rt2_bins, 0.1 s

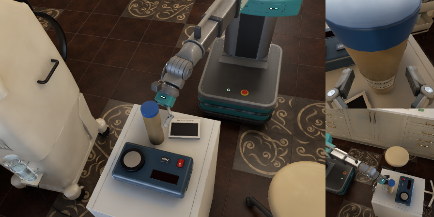R 919 -210 96, 87 -21 -45, -24 -97 -1, 70. Camera 1376 54 860, -54 -27 -80, -31 94 -11

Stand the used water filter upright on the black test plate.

0 130 127 128 128 128 128 1
